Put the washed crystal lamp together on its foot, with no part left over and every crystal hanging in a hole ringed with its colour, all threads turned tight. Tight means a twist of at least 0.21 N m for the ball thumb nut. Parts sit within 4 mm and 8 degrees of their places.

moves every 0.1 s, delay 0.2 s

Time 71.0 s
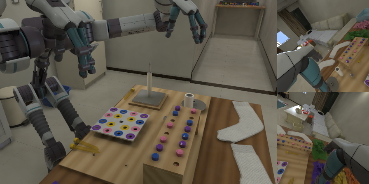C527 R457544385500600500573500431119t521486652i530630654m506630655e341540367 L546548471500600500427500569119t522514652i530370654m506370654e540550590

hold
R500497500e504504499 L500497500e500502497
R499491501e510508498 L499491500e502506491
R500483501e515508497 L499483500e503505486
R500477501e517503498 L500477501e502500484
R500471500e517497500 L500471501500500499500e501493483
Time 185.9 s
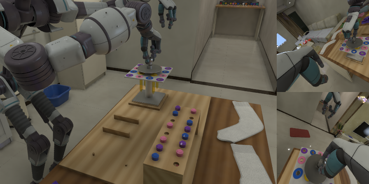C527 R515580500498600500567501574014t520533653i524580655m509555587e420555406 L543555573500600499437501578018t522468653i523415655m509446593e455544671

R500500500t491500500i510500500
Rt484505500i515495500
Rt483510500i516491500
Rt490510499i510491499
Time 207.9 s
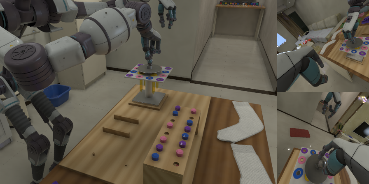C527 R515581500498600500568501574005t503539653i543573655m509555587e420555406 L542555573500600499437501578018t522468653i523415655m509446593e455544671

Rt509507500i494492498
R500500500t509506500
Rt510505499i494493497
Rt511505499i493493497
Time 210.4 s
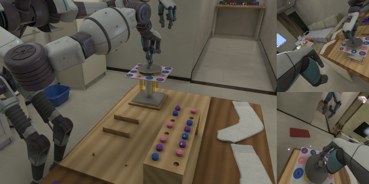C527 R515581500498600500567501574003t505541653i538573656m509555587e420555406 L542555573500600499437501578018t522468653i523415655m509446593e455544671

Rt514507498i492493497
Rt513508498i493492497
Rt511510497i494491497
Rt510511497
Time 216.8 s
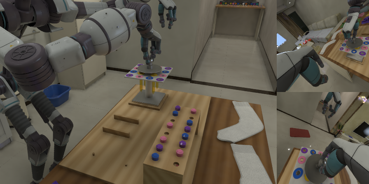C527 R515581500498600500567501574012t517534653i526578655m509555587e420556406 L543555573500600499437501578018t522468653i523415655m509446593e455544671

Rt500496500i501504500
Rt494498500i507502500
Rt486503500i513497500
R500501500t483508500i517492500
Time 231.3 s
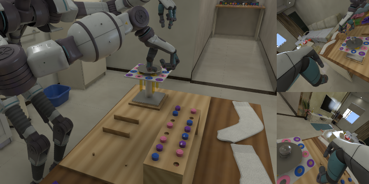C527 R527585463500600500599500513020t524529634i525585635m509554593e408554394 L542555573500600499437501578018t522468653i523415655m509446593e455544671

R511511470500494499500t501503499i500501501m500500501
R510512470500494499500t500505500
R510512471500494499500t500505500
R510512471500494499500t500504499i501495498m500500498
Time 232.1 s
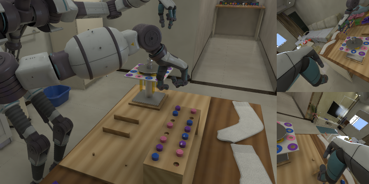C527 R535593440502600501596498529012t524534632i527580633m509554592e404559392 L542555573500600499437501578018t522468653i523415655m509446593e455544671

R507522481500496499500
R505526487500497500500
R501526494500498500500
R500520498
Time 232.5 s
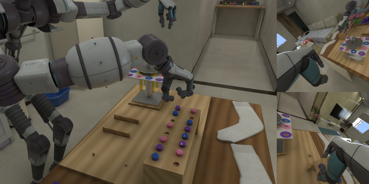C527 R538602430503600501593497537016t524533633i526584635m509554593e404563393 L542555573500600499437501578018t522468653i523415655m509446593e455544671

R500511500
hold
hold
hold
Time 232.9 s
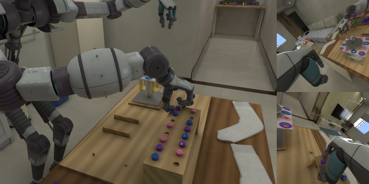C527 R539609429503600501592497538016t524533633i526584635m509554593e404565394 L542555573500600499437501578018t522468653i523415655m509446593e455544671

hold
Rt500503500i500497500
Rt500505500i500496500
Ri500496500
Ri500496500
Ri501496500
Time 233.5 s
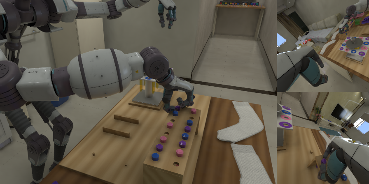C527 R539609429503600501592497538010t524537633i526581635m509554593e404565394 L542555573500600499437501578018t522468653i523415655m509446593e455544671

Rt500501500i501496500
Rt500502500i501496500
Rt500498500i499500500
Rt500500499i500499499m500500499
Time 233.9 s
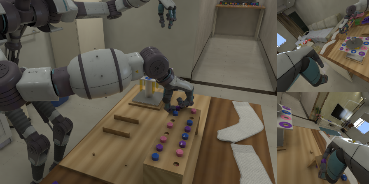C527 R539609429503600501592497538007t524538633i527577635m509554593e404565394 L542555573500600499437501578018t522468653i523415655m509446593e455544671

Rt500503498i500496498m500499496
Rt501506498i501494498
Ri501495498m500500496
R500495500t501506498i501494498m500500496
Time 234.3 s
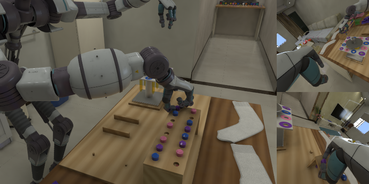C527 R539609429503600501592497538006t524538632i527575634m509554590e404565394 L542555573500600499437501578018t522468653i523415655m509446593e455544671

R500487500m500500496
R500472500t501506498m500500496e501484496
R500457500m500500496e504477496
R499448503500501500500m500500496e504474496
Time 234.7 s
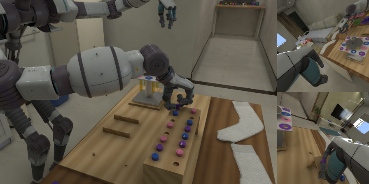C527 R539604429503600501592497538005t524539632i527575635m509554585e404563393 L543555573500600499437501578018t522468653i523415655m509446593e455544671

R497449509500503500500e504476497
R494455521500506500500m500501497e503478497
R489460537500509500500
R484467551500512501500
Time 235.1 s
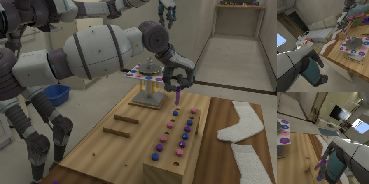C527 R537584432504600501594496534005t524539633i527575635m509554581e405553391 L542555573500600499437501578018t522468653i523415655m509446593e455544671

R482472558500514501500
R481479561500514501500
R481485562500514500500
R482496557500512500500e516493513
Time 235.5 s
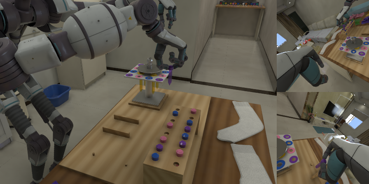C527 R531573454503600500599497516006t524539633i527575635m509555579e408548393 L542555573500600499437501578018t522468653i523415655m509446593e455544671

R485507548500510500500
R490515531500507501500
R495518515
R499514503
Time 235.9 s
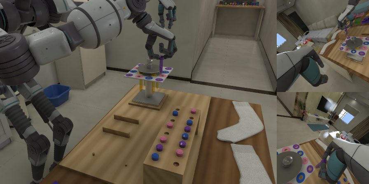C527 R525574474503600499600497502006t524539633i527575635m509555579e414547398 L542555573500600499437501578018t522468653i523415655m509446593e455544671

R500507499
hold
R500500500
hold
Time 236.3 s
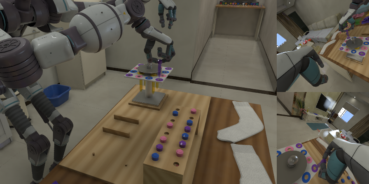C527 R524578474503600499600497501006t524539633i527575635m509555579e414549398 L542555573500600499437501578018t522468653i523415655m509446593e455544671

R500501500
R501507500
R502514501
R502523501
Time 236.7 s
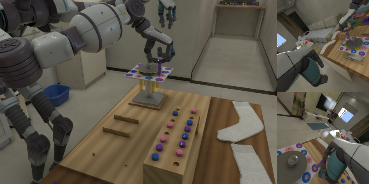C527 R524578474503600499600497501006t524539633i527575635m509555579e414550398 L542555573500600499437501578018t522468653i523415655m509446593e455544671

R501529501e496513499
R500533500e495515499
R499532500e495516499
R500525500e496513500
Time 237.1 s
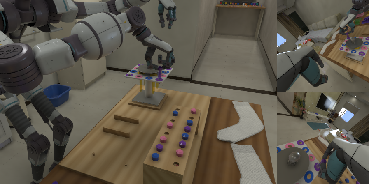C527 R525588475502600499600498501006t524539633i527575635m509555579e414553398 L542555573500600499437501578018t522468653i523415655m509446593e455544671

R499518500
R500508500500500499500
hold
hold
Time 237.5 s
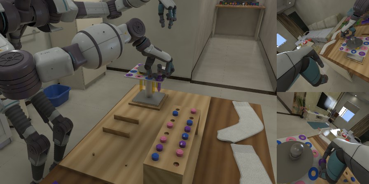C527 R525597475503600499600497501006t524539633i527575635m509555579e412559398 L542555573500600499437501578018t522468653i523415655m509446593e455544671

hold
Rt500503499i500497499
R500499500t499500500i500499500
Rt500499500i500501500
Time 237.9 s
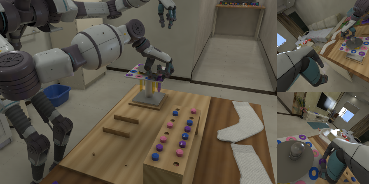C527 R525597475503600499600497501006t524539633i527575635m509555579e412559398 L542555573500600499437501578018t522468653i523415655m509446593e455544671

R500497500
R500491500t501499500i500501500
R500483499500501500500i500501500
R502476493500503500500t500495500i499505499m500500501
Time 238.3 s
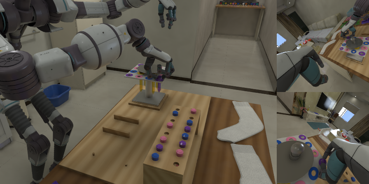C527 R525596475503600499600497501008t524537633i526577635m509555579e412559398 L542555573500600499437501578018t522468653i523415655m509446593e455544671

R503474483500506500500t500493501i499508500m500499506
R507481464500511500500t500495500m500500507e494486491
R509493447500516500500t500499500m500500508e489491488
R511503437500520500500i500501500m500500507e487497488
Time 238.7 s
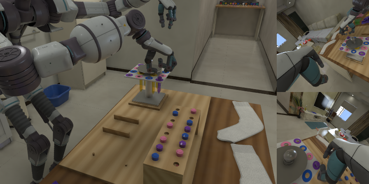C527 R526586468503600499600497493017t525531633i526584635m509554584e411554397 L542555573500600499437501578018t522468653i523415655m509446593e455544671

R511510435500521500500m500500506e488502490
R511516436500522500500e491504493
R511520438499522500500m500500502e493505495
R511524442499521500500e495507498
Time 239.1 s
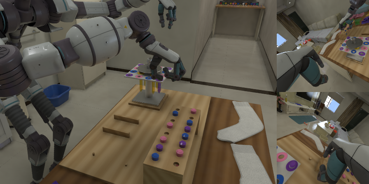C527 R530589442503600499594497465017t524532633i526584635m509554592e407554392 L542555573500600499437501578018t522468653i523415655m509446593e455544671

R510528447499519500500e497510500
R507532461499514499500e497513501
R504534478499509499500e498515502
R502528492e500512503
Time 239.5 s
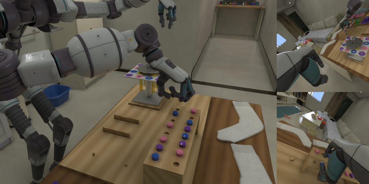C527 R534600421502600499582497442017t524532633i526585635m509554593e405557392 L542555573500600499437501578018t522468653i523415655m509446593e455544671

R500521499
R500511501
R500505500500500500500
hold
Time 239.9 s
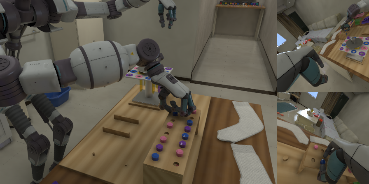C527 R534609419503600498580497440017t524532633i526585635m509554593e404561393 L542555573500600499437501578018t522468653i523415655m509446593e455544671

hold
R500500501
hold
hold
hold
